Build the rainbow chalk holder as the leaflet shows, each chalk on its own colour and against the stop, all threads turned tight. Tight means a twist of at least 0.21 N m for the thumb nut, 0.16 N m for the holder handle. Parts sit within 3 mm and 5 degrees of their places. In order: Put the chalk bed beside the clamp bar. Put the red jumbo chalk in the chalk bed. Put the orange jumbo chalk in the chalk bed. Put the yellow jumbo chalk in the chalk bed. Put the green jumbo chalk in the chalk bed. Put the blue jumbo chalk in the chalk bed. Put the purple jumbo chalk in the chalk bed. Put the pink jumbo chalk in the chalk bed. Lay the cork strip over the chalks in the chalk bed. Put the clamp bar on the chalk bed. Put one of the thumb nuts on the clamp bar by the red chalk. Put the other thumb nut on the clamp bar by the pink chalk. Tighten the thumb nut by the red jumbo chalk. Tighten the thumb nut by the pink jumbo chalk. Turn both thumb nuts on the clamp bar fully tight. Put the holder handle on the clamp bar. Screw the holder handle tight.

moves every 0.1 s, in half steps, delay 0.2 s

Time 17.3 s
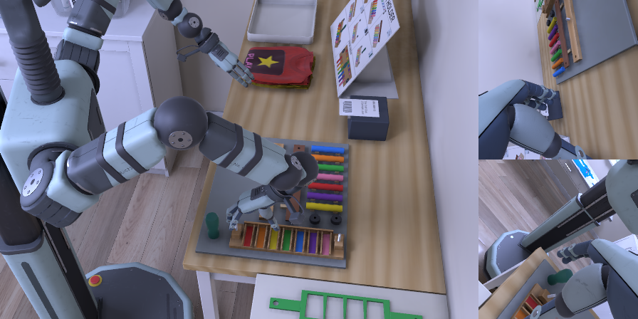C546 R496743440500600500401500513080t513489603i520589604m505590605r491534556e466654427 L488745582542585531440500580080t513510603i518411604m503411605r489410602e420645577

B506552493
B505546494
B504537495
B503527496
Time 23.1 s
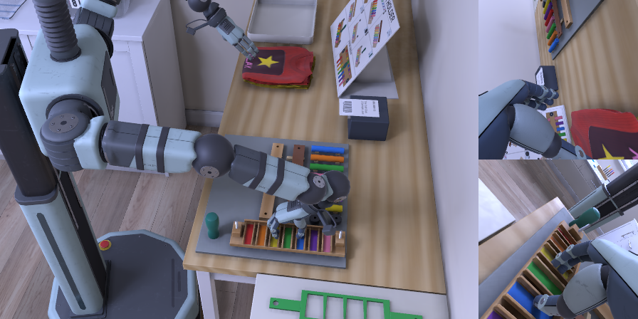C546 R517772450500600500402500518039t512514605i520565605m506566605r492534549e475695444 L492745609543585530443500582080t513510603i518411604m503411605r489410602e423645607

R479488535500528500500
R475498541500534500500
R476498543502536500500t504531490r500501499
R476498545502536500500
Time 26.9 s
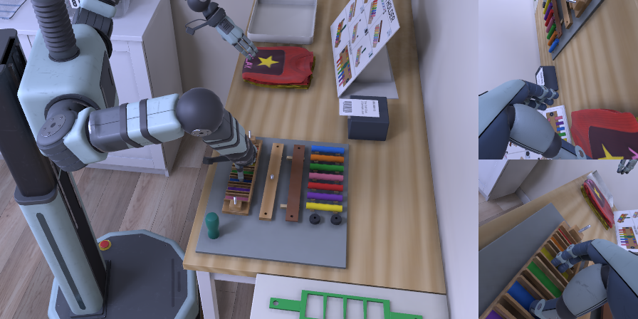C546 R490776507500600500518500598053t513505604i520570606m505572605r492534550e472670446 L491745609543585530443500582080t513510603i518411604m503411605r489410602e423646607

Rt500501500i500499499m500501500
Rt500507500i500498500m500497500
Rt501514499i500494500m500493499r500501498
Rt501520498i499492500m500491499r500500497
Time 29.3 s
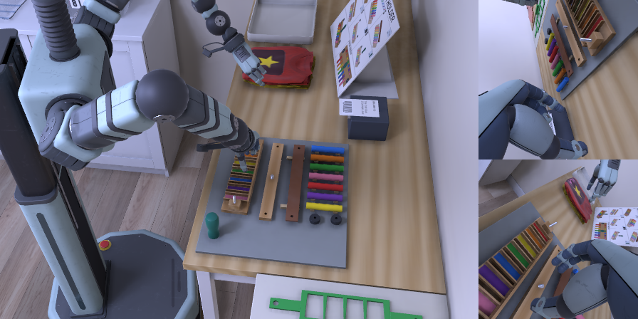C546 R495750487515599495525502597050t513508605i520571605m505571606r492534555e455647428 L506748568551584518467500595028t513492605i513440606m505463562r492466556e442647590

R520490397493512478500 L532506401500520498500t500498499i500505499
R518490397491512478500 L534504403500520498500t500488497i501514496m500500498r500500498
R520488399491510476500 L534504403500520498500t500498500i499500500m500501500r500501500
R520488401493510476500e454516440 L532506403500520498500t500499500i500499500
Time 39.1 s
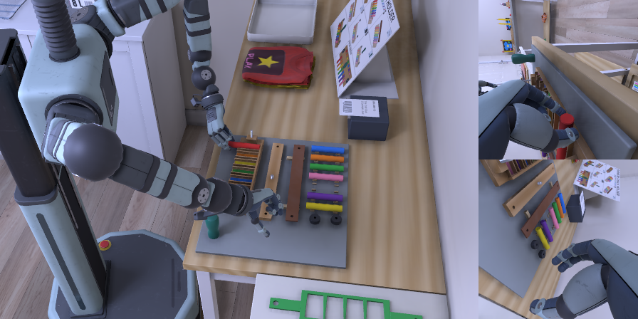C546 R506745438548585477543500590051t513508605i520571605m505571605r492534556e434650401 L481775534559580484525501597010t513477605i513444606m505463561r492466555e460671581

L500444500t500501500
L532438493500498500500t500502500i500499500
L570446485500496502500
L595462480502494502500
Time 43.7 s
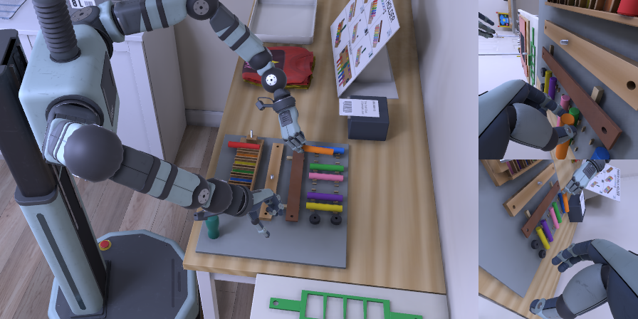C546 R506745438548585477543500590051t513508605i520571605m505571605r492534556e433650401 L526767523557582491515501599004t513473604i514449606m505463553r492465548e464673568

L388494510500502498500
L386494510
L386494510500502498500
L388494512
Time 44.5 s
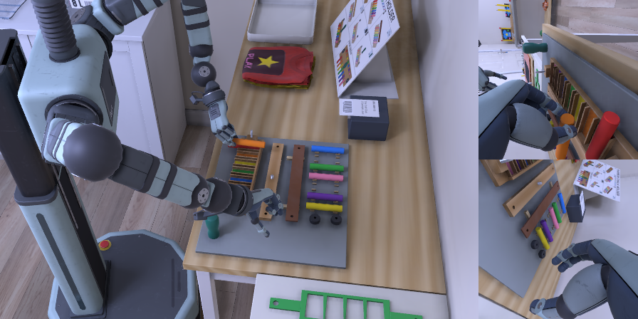C546 R506745438548585477543500590051t513508605i520571605m505571605r492534556e434650401 L480765527559580489517501598005t513473604i514449606m505462552r492464547e458662575

hold
hold
hold
L502514500
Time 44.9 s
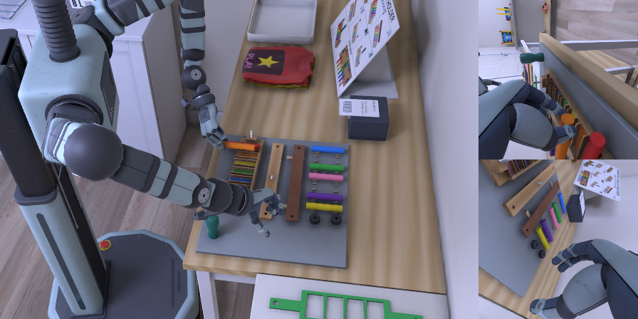C546 R507745438548585477543500590051t513508605i520571605m505571605r492534556e434650401 L478768527560579489518500598005t513473604i514449606m505462552r492464547e459665576

L506528498500498500500
L508530496t505473487
L510524496500498500500t504479492i503521491
L506512498t501493498i501507498
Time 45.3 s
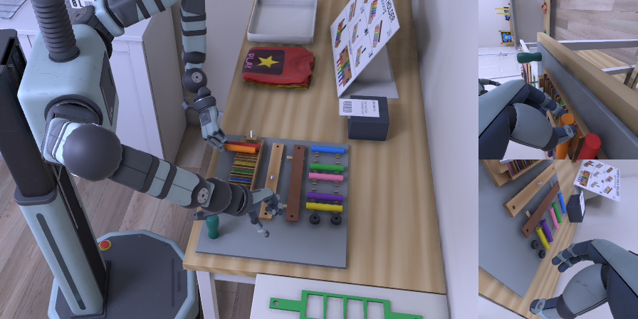C546 R506745438548585477543500590051t513508605i520571605m505571605r492534556e434650401 L479772526560579489517500598005t513473604i514449606m505462552r492464547e461670575

Lt499500500i501500500
Lt499500500i501499500
Lt499500500
Lt500500499i500500499
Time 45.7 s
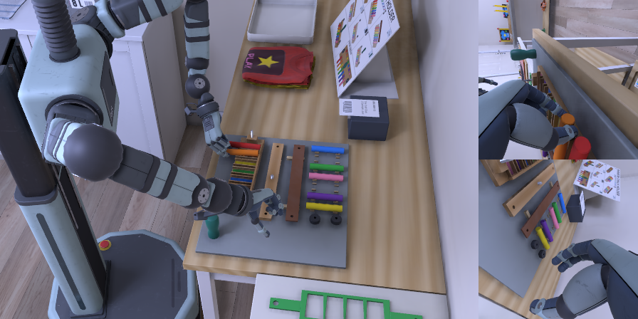C546 R506745438548585477543500590051t513508605i520571605m505571605r492534556e433650401 L480774526560579490517500599007t513475605i514447606m505462552r492464547e462671575

Lt500503500i500498500
Lt500503500i500497500
hold
Li500499500m500500502r500501501
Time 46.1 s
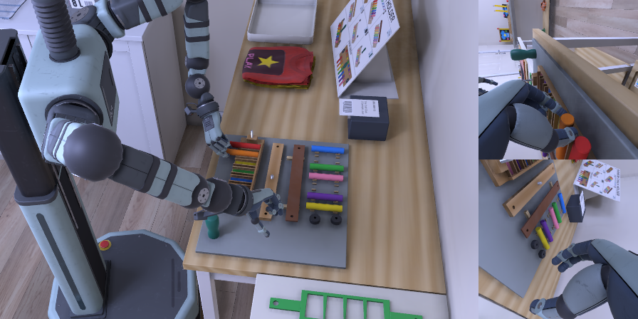C546 R506745438548585477543500590051t513508605i520571605m505571605r492534556e433650401 L480774526560579490517500599010t513477605i514445606m505462552r492464547e462671575

hold
Li500501500
hold
L498496500t500502500i500499500m500501501r500500502
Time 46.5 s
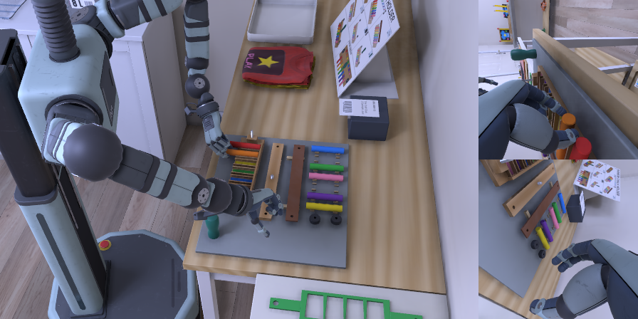C546 R506745438548585477543500590051t513508605i520571605m505571605r492534556e433650401 L480774526560579490517500599012t512478605i514444606m505462554r492465548e462671575

L498482494t500501500i499498500m500501504r500501504
L501470482m500501506r500501505
L527474461500500502500r500501505
L556484442m500500504
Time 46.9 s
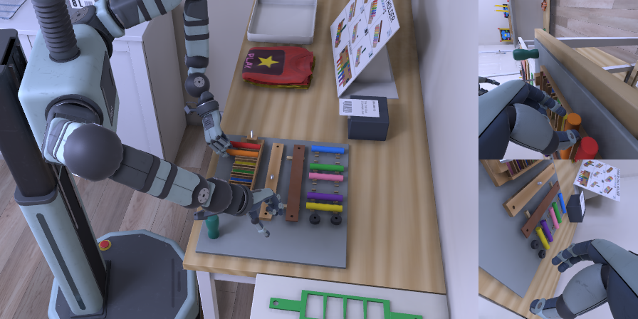C546 R506745438548585477543500590051t513508605i520571605m505571605r492534556e434650401 L480771524560579490517500599013t512479605i513443606m506463558r492466552e461668573

L572488433500500502500r500500502
L574490433500498502500
L572492435500498502500
L570494435
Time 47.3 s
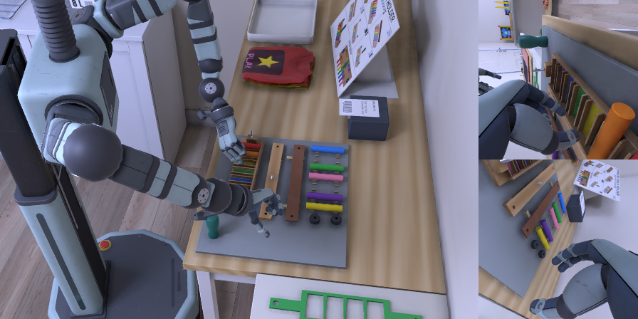C546 R507745438548585477543500590051t513508605i520571605m505571605r492534556e434650401 L494768510558581490516500599013t512479605i513442606m506464562r492466555e461664560

L570496433500500502500
L570500433
L570502433
L570504433500500502500e511556468
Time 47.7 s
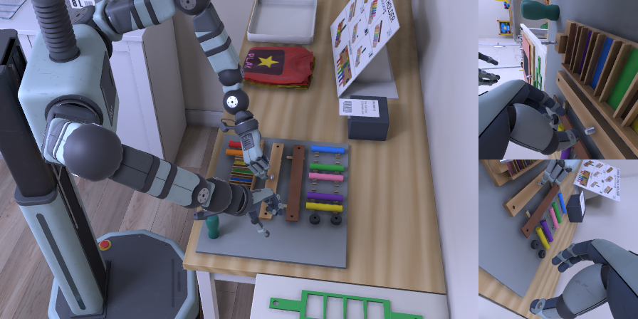C546 R506745438548585477543500590051t513508605i520571605m505571605r492534556e433650401 L510768495557582491516500599013t512479605i513442606m506463562r492466555e462669550

L570506433e511568480
L568508439e509578474
L553516460e505576476
L535522477e499566478
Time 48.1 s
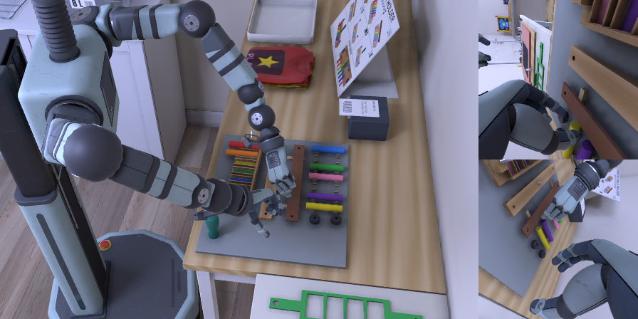C546 R506745438548585477543500590051t513508605i520571605m505571605r492534556e433650401 L525770480555583491516500599013t512479605i513442606m506463562r492466555e465683544

L518514491
L504502498
hold
hold
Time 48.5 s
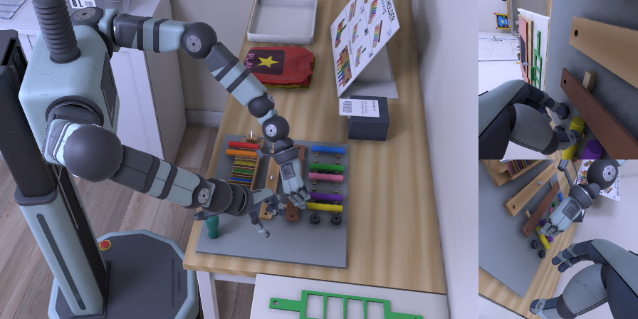C546 R506745438548585477543500590051t513508605i520571605m505571605r492534556e433650401 L531773477556583491515500599013t512479605i513442606m506463562r492466555e465691541

hold
hold
L502508502498498500500
L506518502
L506520502
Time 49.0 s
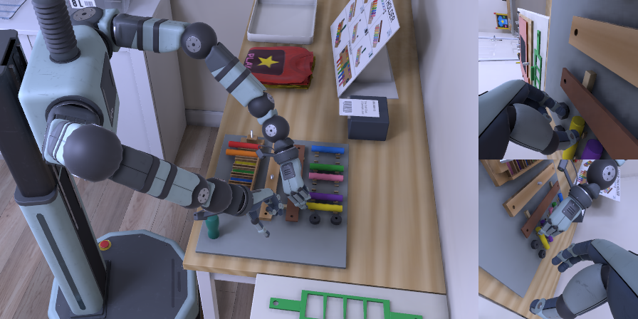C546 R506745438548585477543500590051t513508605i520571605m505571605r492534556e433650401 L531774477556582491515501599013t512479605i513442606m506463562r492466555e465692541

L506514500
L502508500500500500500
hold
hold
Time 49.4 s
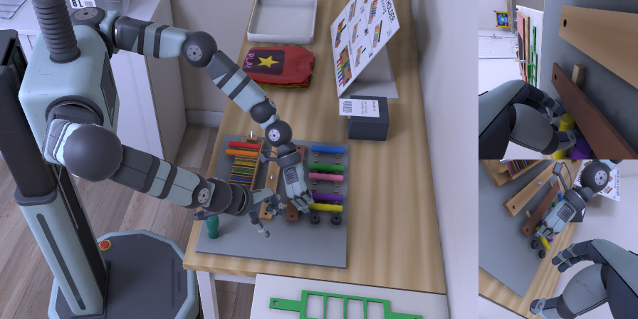C546 R506745438548585477543500590051t513508605i520571605m505571605r492534556e433650401 L533777477556583491515501599013t512479605i513442606m506463562r492466555e464698540

Lt500498500i499503500
Lt500494500i500506500
Li500507500
Lt500500499i501507500
Lt501493498i502509497
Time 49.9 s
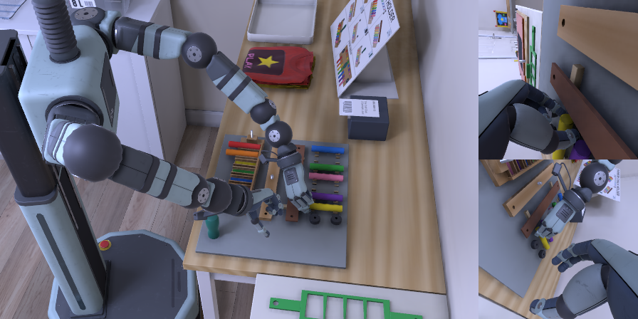C546 R506745438548585477543500590051t513508605i520571605m505571605r492534556e433650401 L533777477556583491514501599009t512477605i513446606m506463562r492466555e464698540

Lt501492498m500500499r500500499
Lt501488497i501509497m500500498r500500498
Lt501487497i501509497m500500497
Lt501487497i501511497r500500498
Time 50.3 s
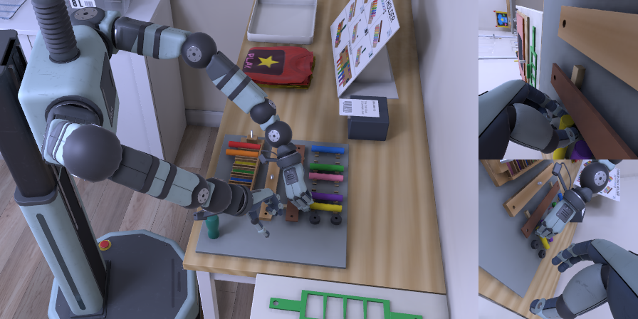C546 R506745438548585477543500590051t513508605i520571605m505571605r492534556e433650401 L533777477556583491515501599006t513476604i514449605m506463561r492466554e464698540

Lt501486496i502513496m500500498r500500498
Lt501485495i502514495m500500498
L498494502t501484495i502515494m500500498r500499498
L496470504t502483495i503516494
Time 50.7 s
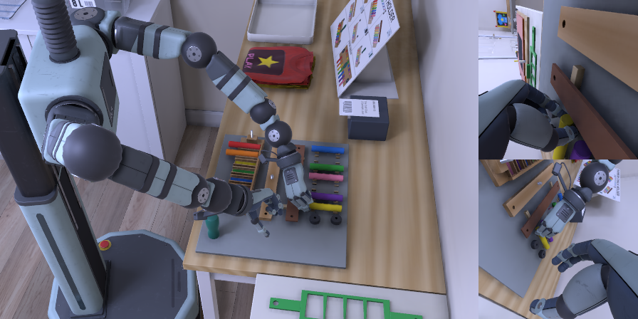C546 R506745438548585477543500590051t513508605i520571605m505571605r492534556e433650401 L532777477556583491515501599005t513474604i513449606m506463558r492466552e464698540

L488448510t502482494i503517493m500500498
L459450530t502483494i503516494m500500498r500499498
L430464549500500498500t501486496i502513496m500500498
L416478561t501485495i502514495m500500498r500499498e496420544
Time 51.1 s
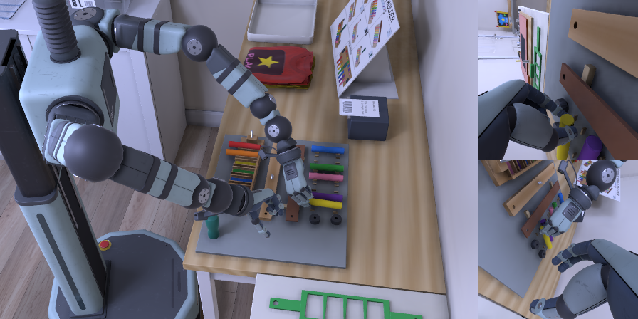C546 R507745438548585477543500590051t513508605i520571605m505571605r492534556e433650401 L531771478556583491515501599005t513474604i513449605m506463556r492465550e465686543

L412490563500502498500t502482494i503517493r500499498
L410496563t502480492i504520491m500499498
L410496561500502500500t502477491i504522490
L410494561500502500500t503475490i505524489
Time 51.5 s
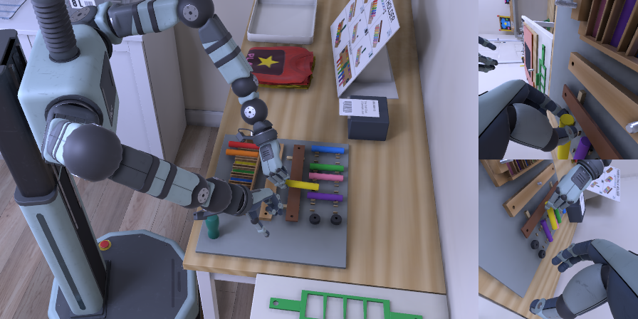C546 R506745438548585477543500590051t513508605i520571605m505571605r492534556e434650401 L513767491557581491515501599005t513474604i513449606m506463554r492464547e463670552

L410494561500504498500t502477491i504522490
L412494563t503479492i504520492
L412494563500502498500t501487496i502513496
L412494561e492494560
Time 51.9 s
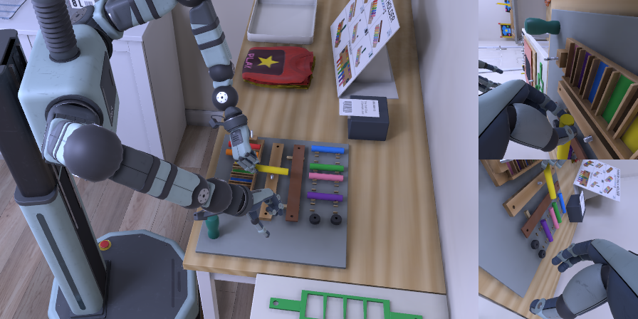C546 R506745438548585477543500590051t513508605i520571605m505571605r492534556e433650401 L494766504558580489517500598005t513474604i513449605m506462553r492463547e460662561

L418496557500502498500e492504564
L446510542e500518546
L477522525e507528524
L494518510e508520506
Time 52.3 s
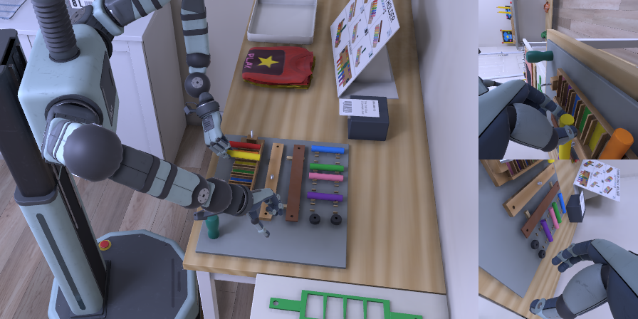C546 R506745438548585477543500590051t513508605i520571605m505571605r492534556e433650401 L477765517559580489518500598006t513474604i513449606m506462553r492463547e459663573

Le504508500
hold
hold
L502514500500502500500
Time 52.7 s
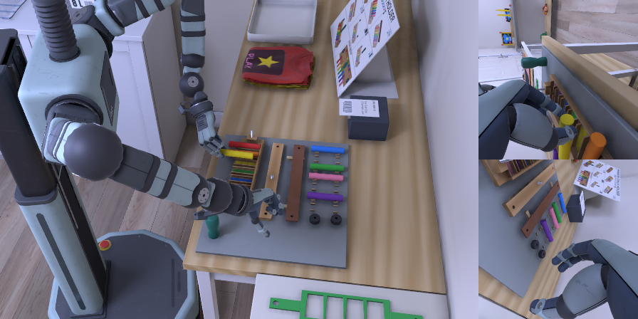C546 R507745438548585477543500590051t513508605i520571605m505571605r492534556e434650401 L476768519559580489519500598006t513474604i513449606m506462553r492463547e460666574

L508528500500504500500
L510530498500504500500
L508524498500504500500t501490497i502511496
L502514500t500497499i500504499
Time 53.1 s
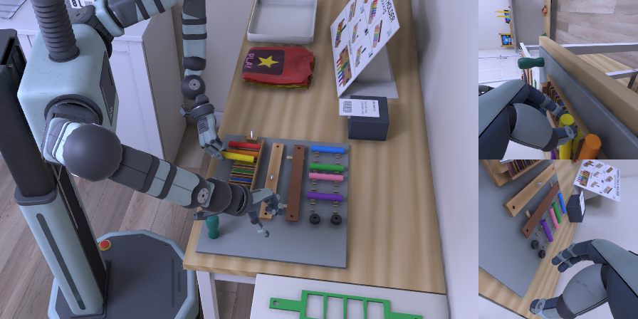C546 R506745438548585477543500590051t513508605i520571605m505571605r492534556e434650401 L477772518559580488520500598006t513474604i513449606m506462553r492463547e462670573

Lt500501500i500499500
L498498502
Li500499500
Lt500501500i500499500
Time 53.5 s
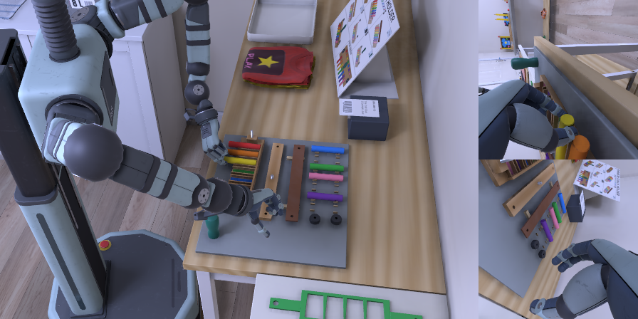C546 R506745438548585477543500590051t513508605i520571605m505571605r492534556e434650401 L478775518559580487522500598008t513475605i513447606m506462553r492463547e462672573

Lt500503500i499497500
hold
Li500498500
Lt500503500
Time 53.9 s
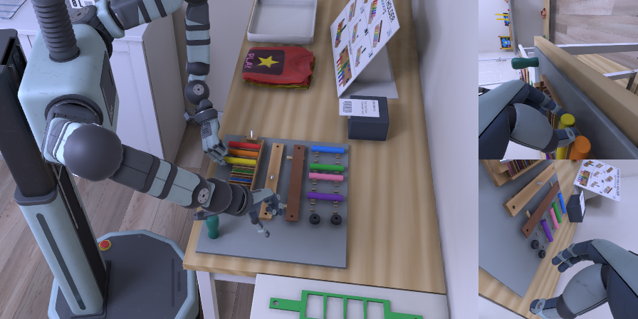C546 R506745438548585477543500590051t513508605i520571605m505571605r492534556e434650401 L478775518559580487522500598010t513477604i512445606m506462553r492463547e462672573

L498500502
hold
hold
L502482504t501504500i500499499
L512466504500498500500t501505500i500498499m500501504r500501504
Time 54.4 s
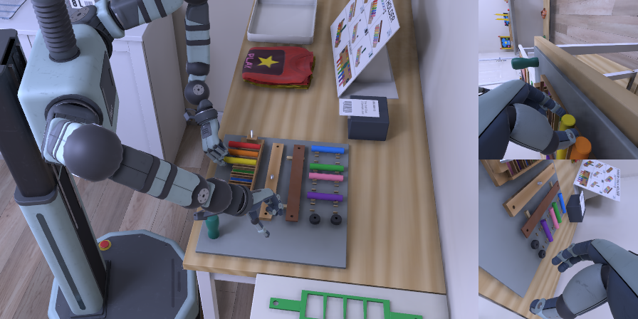C546 R506745438548585477543500590051t513508605i520571605m505571605r492534556e434650401 L478775518559580487522500598012t512478604i513444606m506462553r492463547e462672573

L544468498i500499500m500502506r500503505
L576480493498498502500t499500500m500501506r500502506
L596488492500496502500t499497500m499500505r500501504
L598490492500496502500m499499504r500500503
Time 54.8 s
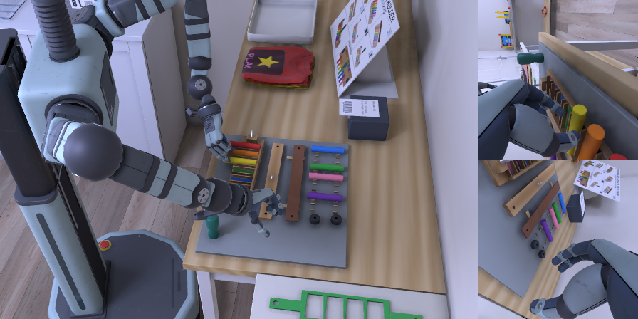C546 R506745438548585477543500590051t513508605i520571605m505571605r492534556e434650401 L485769518559580487521500598016t513482604i513442606m506464557r492466551e461666571

L596494492500496502500m500500502
L596496492500496502500m500500501r500500501
L594500493500496502500m500500501
L594504493500496502500
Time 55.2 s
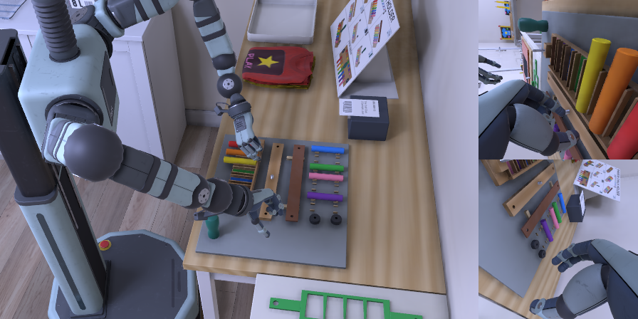C546 R507745438548585477543500590051t513508605i520571605m505571605r492534556e434650401 L507768516557581489518500598013t512479604i513442606m505464562r492466555e462668567

L594508491
L590510493500498500500
L568516495500498500500
L542520496500498500500
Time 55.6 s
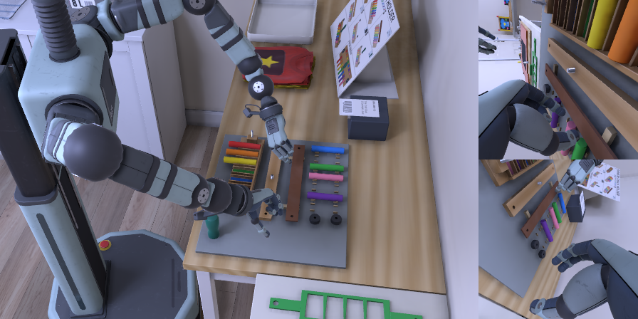C546 R506745438548585477543500590051t513508605i520571605m505571605r492534556e434650401 L528769513556582491516500599013t512479604i513442606m505464562r492466555e466680563

L520514499
hold
hold
hold
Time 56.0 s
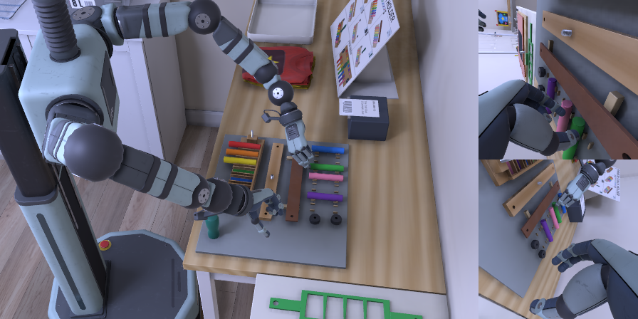C546 R506745438548585477543500590051t513508605i520571605m505571605r492534556e433650401 L536773513556583492514500599013t512479604i513442606m505464562r492466555e467687562

L502510500
L508520500500498500500
L508520500
L506514500
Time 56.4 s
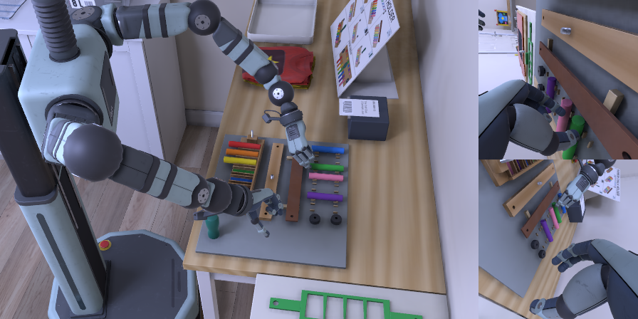C546 R506745438548585477543500590051t513508605i520571605m505571605r492534556e433650401 L537774512556583492514500599013t512479604i513442606m505464562r492466555e467691561

L502508500
hold
hold
Lt500499500i500503499
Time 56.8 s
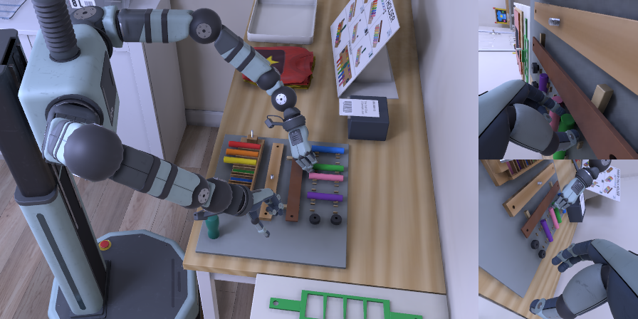C546 R506745438548585477543500590051t513508605i520571605m505571605r492534556e433650401 L539777512556583492513501599013t512479604i513443606m505464562r492466555e467694561

Lt500496501i500506500
Lt500496500
Lt500495500i500505500
Lt500494500i500501500
